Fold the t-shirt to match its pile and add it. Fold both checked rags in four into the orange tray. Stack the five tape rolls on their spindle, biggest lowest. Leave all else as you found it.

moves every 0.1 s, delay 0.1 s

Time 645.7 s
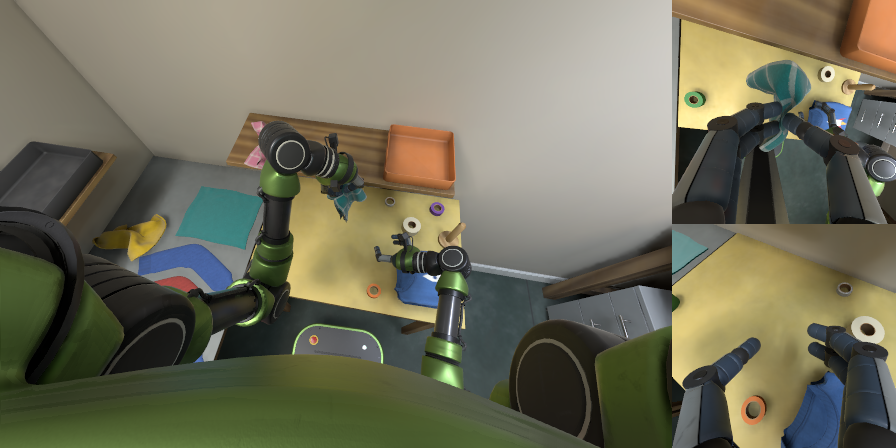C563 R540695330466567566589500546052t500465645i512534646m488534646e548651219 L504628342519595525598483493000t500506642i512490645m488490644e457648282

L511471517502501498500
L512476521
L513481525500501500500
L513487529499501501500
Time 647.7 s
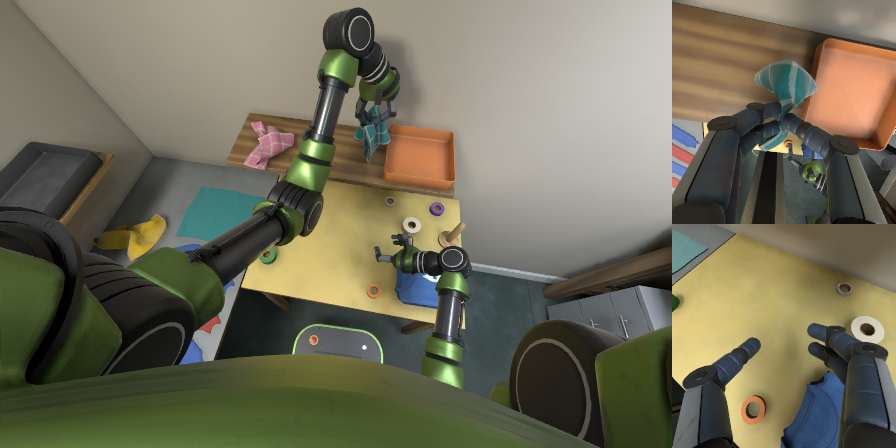C563 R542696331465567566588500547052t500465645i512534646m488534646e550653220 L525620389503599515599499489000t500506642i512490645m488490644e477617320

L502500502500500501500
hold
hold
hold
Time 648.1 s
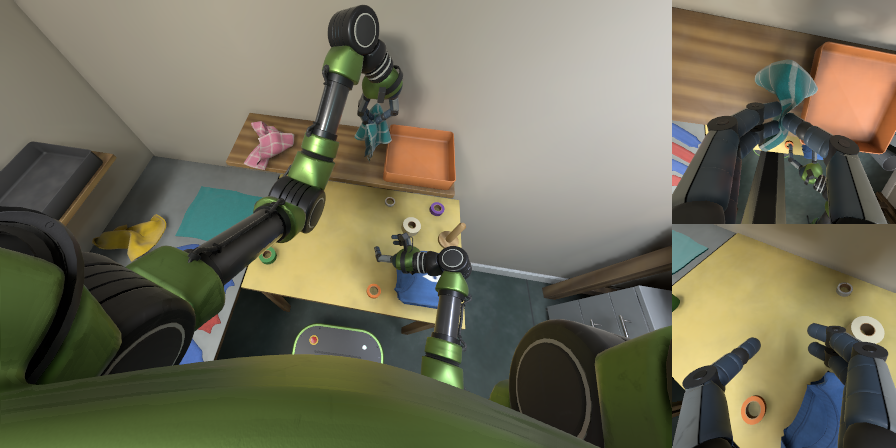C563 R542696331465567566588500547052t500465645i512534646m488534646e550653220 L526620390502599515599500489000t500506642i512490645m488490644e478617320

hold
L497500499
L495500499
L492502500
L490503500
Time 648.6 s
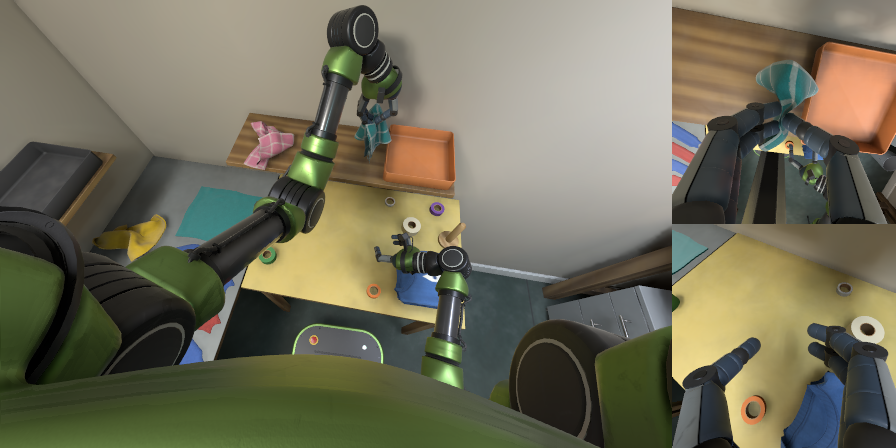C563 R542696331465567566588500547052t500465645i512534646m488534646e550653220 L525620390502599515599500489000t500506642i512490645m488490644e478617320

L488505501
L488507501
L491510501499500500500
L497513500
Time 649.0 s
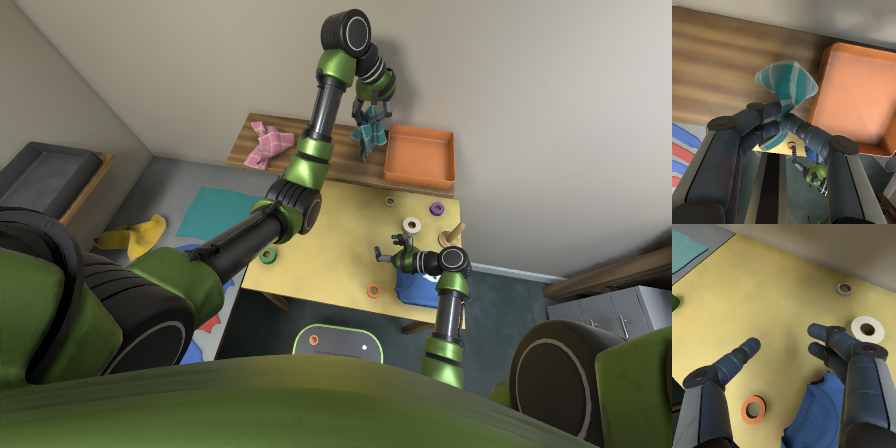C563 R542696331465567566588500547052t500465645i512534646m488534646e550653220 L521622390502599515599500489000t500506642i512490645m488490644e476619320

L503513499499500501500
L508511498499500501500
L512508498499501501500
L515505497499501501500
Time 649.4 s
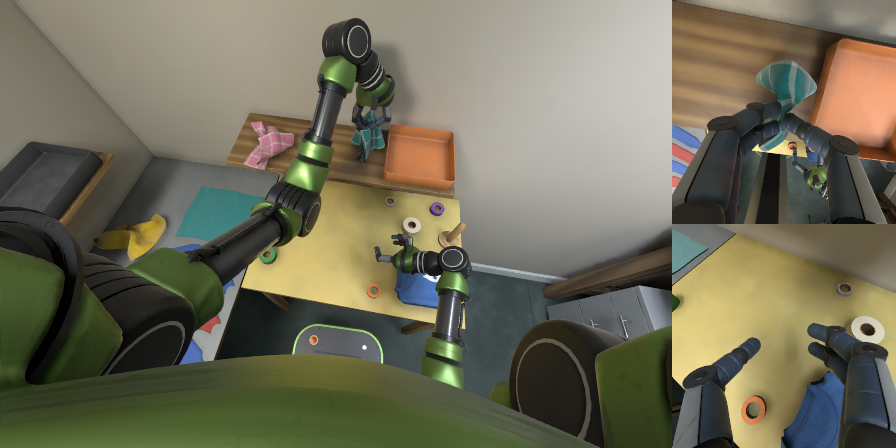C563 R542696331465567566588500547052t500465645i512534646m488534646e550653220 L523626390501599514599501489000t500506642i512490645m488490644e476619319

L516502497
L517501497500501501500
L517501497
L516501497500500501500
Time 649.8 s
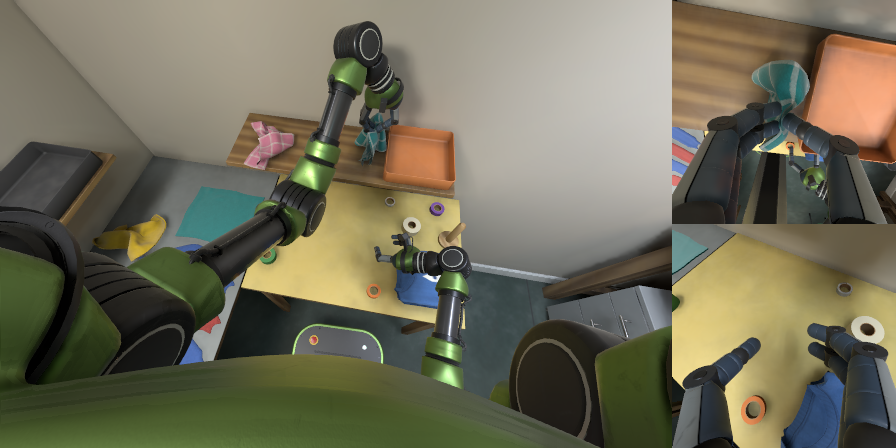C563 R542696331465567566588500547052t500465645i512534646m488534646e550653220 L529627390500599513599502488000t500506642i512490645m488490644e479618319

L516501497500500501500
L516501496
L516501496500501501500
L516501497500501502500
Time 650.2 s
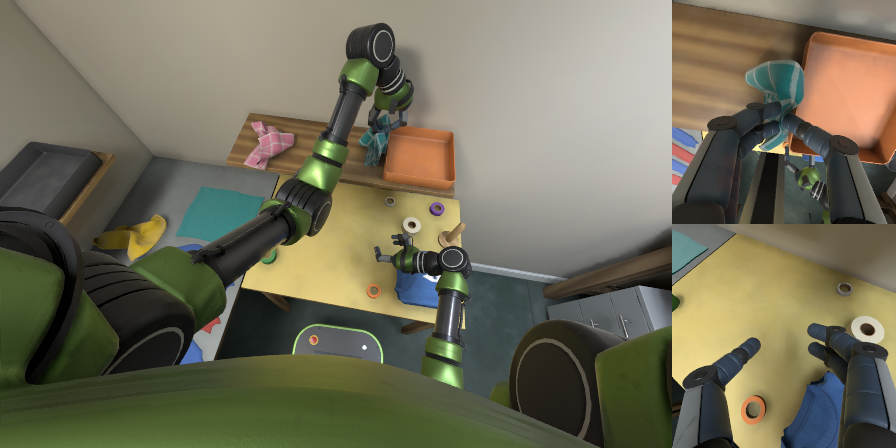C563 R542696331465567566588500547052t500465645i512534646m488534646e550653220 L534628389499599513599503488000t500506642i512490645m488490644e482616318

L516501497
L516502497500500502500
L516502497
L516502496501500502500
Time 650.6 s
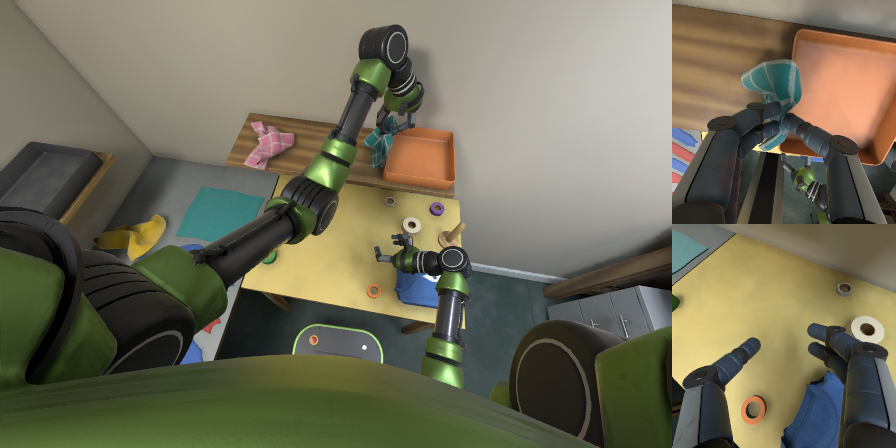C563 R542696331465567566588500547052t500465645i512534646m488534646e550653220 L540629389496599513599505487000t500506642i512490645m488490644e486614318

L516502497501500502500
L516503497
L515502497500500502500
L513502497
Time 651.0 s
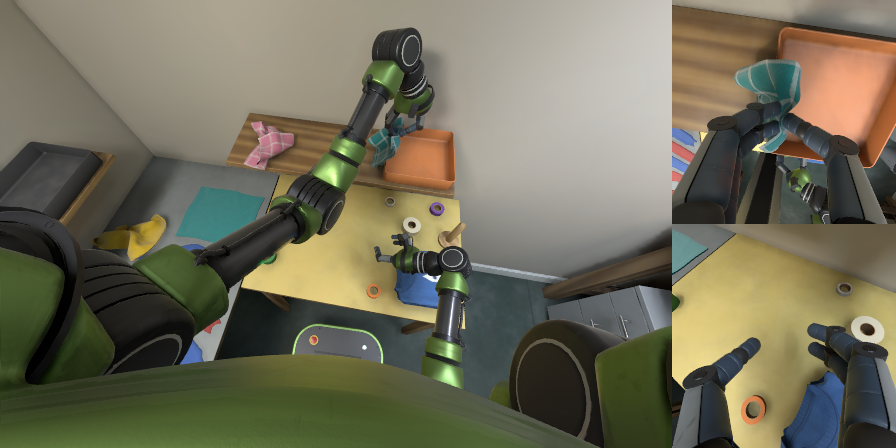C563 R542696331465567566588500547052t500465645i512534646m488534646e550653220 L545630388494599513599507487000t500506642i512490645m488490644e489612318

L509501498
L506501498
L503500498501500500500
hold
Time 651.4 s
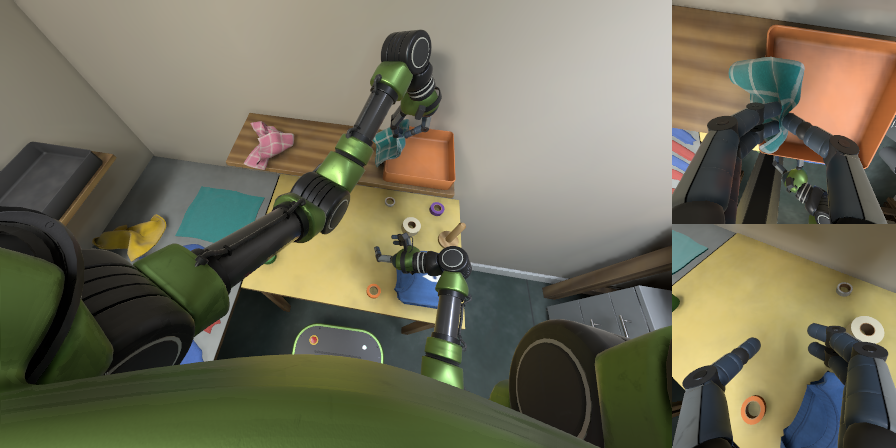C563 R542696331465567566588500547052t500465645i512534646m488534646e550653220 L548630388493599513599508487000t500506642i512490645m488490644e491611318

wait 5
L498499499
hold
hold
L500500498
L502501498500500501500
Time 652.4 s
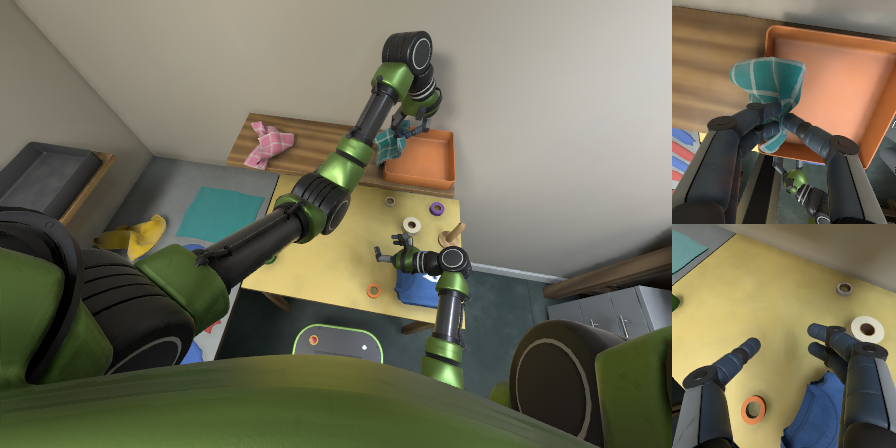C563 R542696331465567566588500547052t500465645i512534646m488534646e550653220 L548631388493599514599509487000t500506642i512490645m488490644e491611317

L505502498
L508503498500500502500
L511504497500500503500
L513506497500500503500
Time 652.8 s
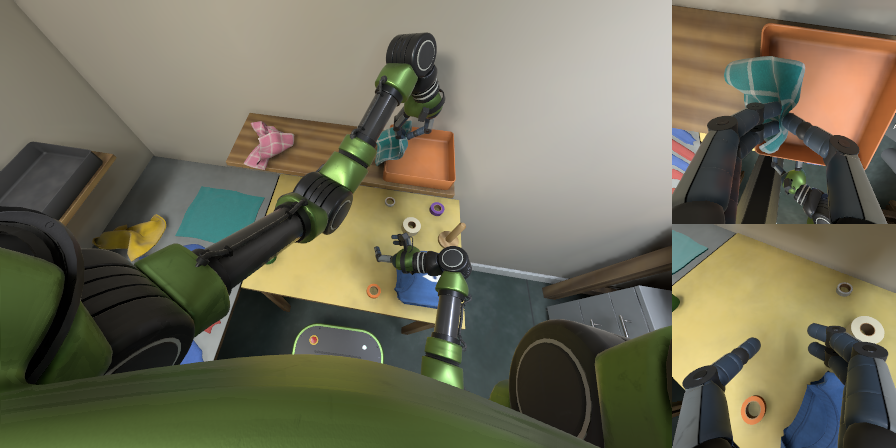C563 R542696331465567566588500547052t500465645i512534646m488534646e550653220 L550632387491599513599511487000t500506642i512490645m488490644e492610317

L514507496500500503500
L514507497501500503500
L514507497501500503500
L514508497501500503500
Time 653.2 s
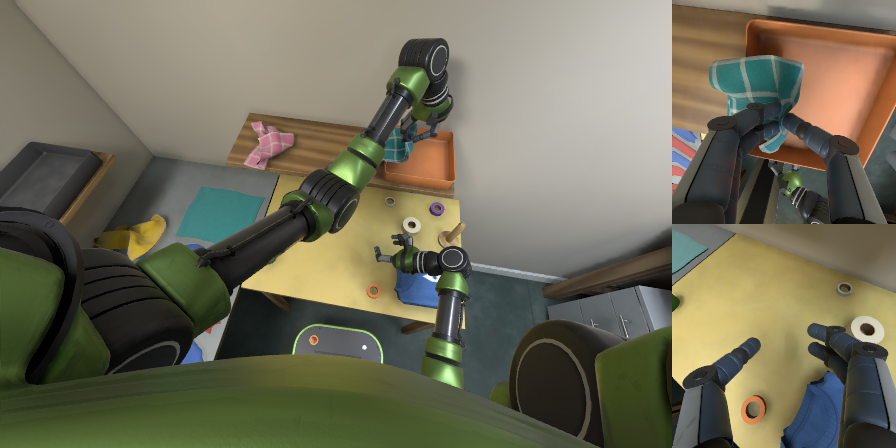C563 R542696331465567566588500547052t500465645i512534646m488534646e550653220 L555634387487598514598514488000t500506642i512490645m488490644e496607317

L514509496500500503500
L514509496500500503500
L513509497501500503500
L513510497501500503500
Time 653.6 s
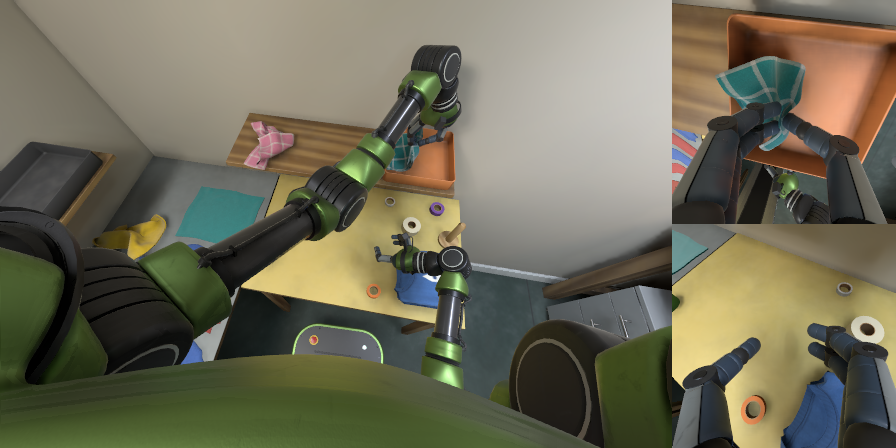C563 R542696331465567566588500547052t500465645i512534646m488534646e550653220 L560637386484598514598518488000t500506642i512490645m488490645e499604316

L513510497501500503500
L512510497501500503500
L512510497501500503500
L512510497501500503500
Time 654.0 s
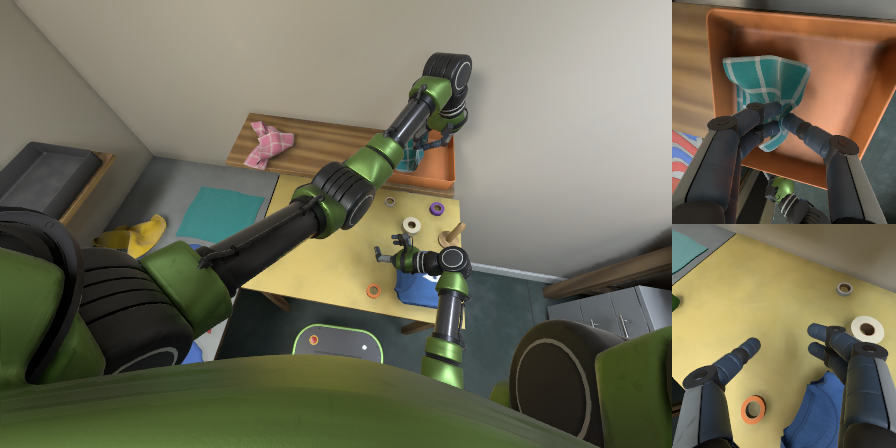C563 R542696331465567566588500547052t500465645i512534646m488534646e550653220 L564641386480597514597522488000t500506642i512490645m488490645e502600316

L512511497500500503500
L511512497500500503500
L509511497
L508510497501500502500
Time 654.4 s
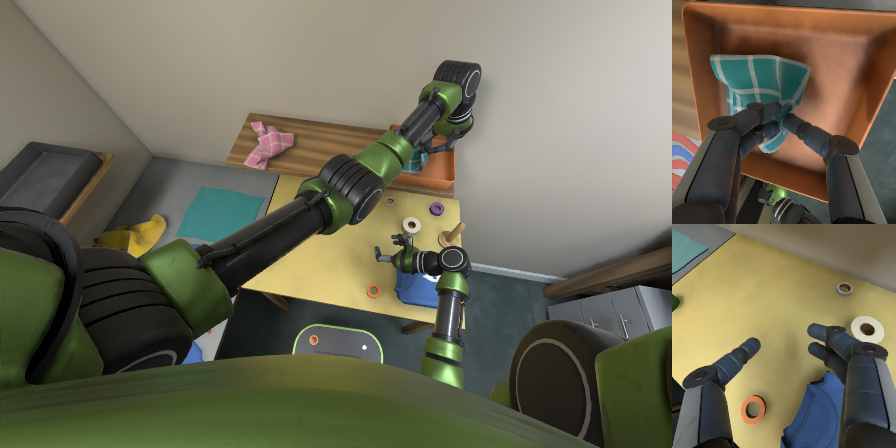C563 R541696331465567566588500547052t500465645i512534646m488534646e550653220 L568645385476596514596525488000t500506642i512490645m488490645e506595316

L505507498501500502500
L503505498501500502500
hold
hold
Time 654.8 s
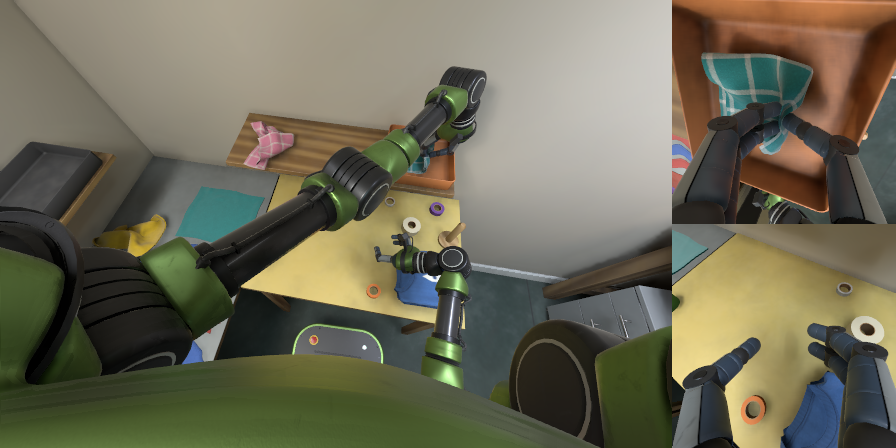C563 R541696331465567566588500547052t500465645i512534646m488534646e550653220 L570647385474595515595528488000t500506642i512489645m488490645e508591316

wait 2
L498500499
L498502499500500499500
L499503498499500497500
L499505498498500496500
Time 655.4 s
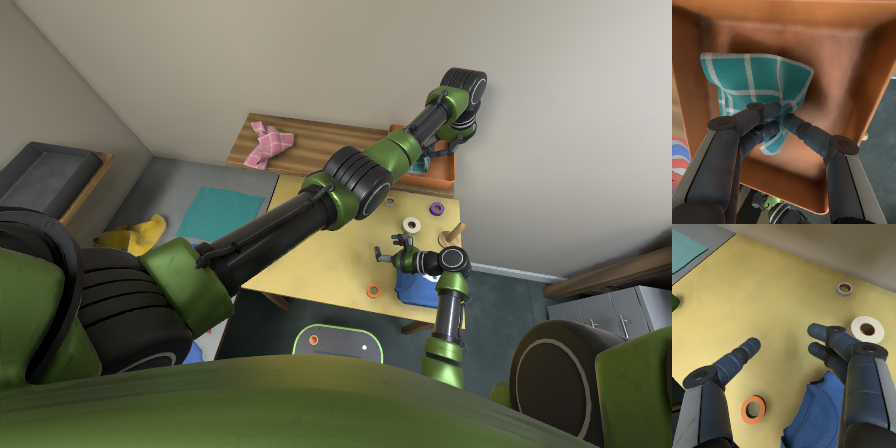C563 R541696331465567566588500547052t500465645i512534646m488534646e550653220 L570648385475596515596527488000t500506642i512489645m488490645e507592316

L499504498498500494500
L500503499498500492500
L501501499498500491500t500491496i500510496m500510497
L502500498498500490500t500503501i500501499m500500501
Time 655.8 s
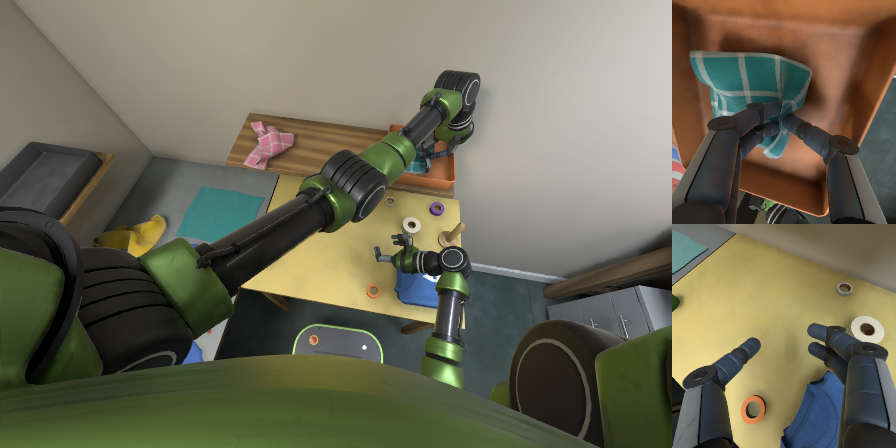C563 R541696331465567566588500547052t500465645i512534646m488534646e550653220 L571649385481597513597520488000t500506642i512489645m488490645e505596316

L503499498499500490500t500511504i500494501m500494502
L503498498499500490500t500513504i500493502m500492502
L502496498499500490500t500513503i500491502m500490501
L502495498500500490500t500506501i500495501m500494501
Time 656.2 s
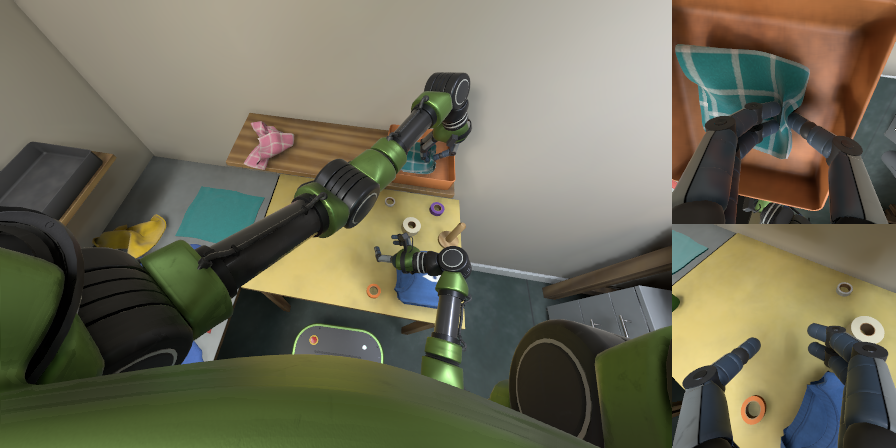C563 R542696331465567566588500547052t500465645i512534646m488534646e550653220 L573649385492599512599510487014t500516645i512485646m488485647e502601316

L501494498500500490500t500504500i500495500m500495500
L502493498500500489500t500503500i500496500m500497500
L502492499500500489500t500504500i500495500m500496500
L501491499500500489500
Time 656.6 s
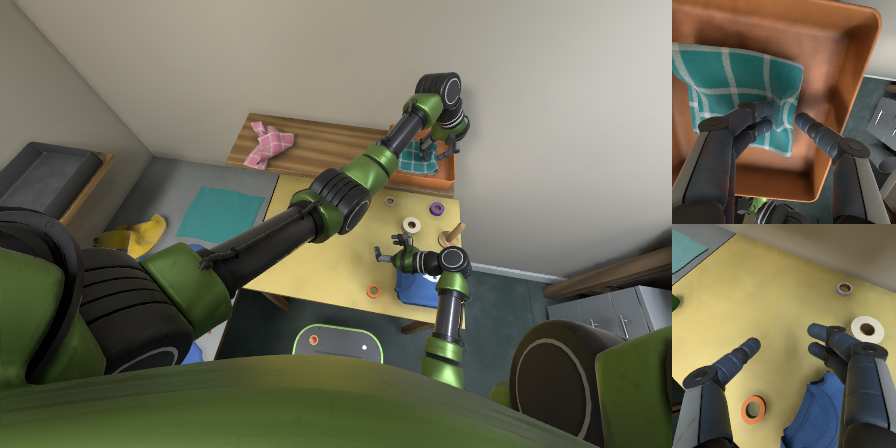C563 R541696331465567566588500547052t500465645i512534646m488534646e550653220 L574647384505599511599497487027t500523646i512478647m488479647e499607315

L501490499500500490500t500504500i500496500m500496500
L501489498500500491500
L501489498500500492500t500504500i500496500m500496500
L501488498500500493500
